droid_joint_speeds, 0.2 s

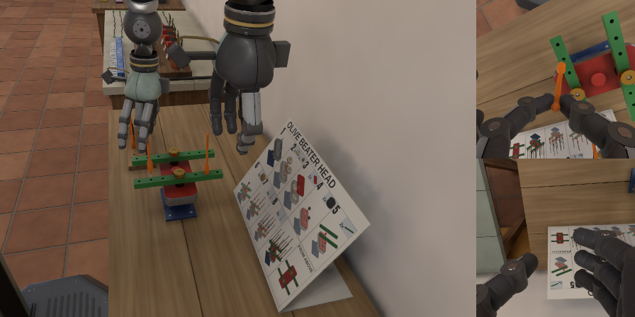R joints 135 52 -134 106 -77 23 46, 505 -357 477, -1 1 -100, 0 100 1, 34, tips 0 -26 145, 23 25 147, 0 26 147, -23 25 147. L joints 95 8 -109 108 -67 1 70, 395 -40 302, -5 -7 -100, 49 87 -9, 1, tips 0 11 144, 23 -78 145, 0 -7 146, -23 -78 145. Torso joints 929. Base. Camera 356 -762 746, 29 76 -59, 95 -30 8

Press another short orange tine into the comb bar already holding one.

[0.00, 0.00, 0.00, 0.00, 0.00, 0.00, -0.01, 0.73, 0.000, 0.000, 0.000, 0.000, 0.000, 0.000, 0.000, 0.000, 0.000, 0.000, 0.000, 0.000, 0.00, -0.01, 0.00, 0.00, 0.00, 0.00, 0.00, 1.00, 0.000, 0.000, 0.000, 0.000, 0.000, 0.000, 0.000, 0.000, 0.000, 0.000, 0.000, 0.000, 0.000, 0.000, 0.000, 0.00]
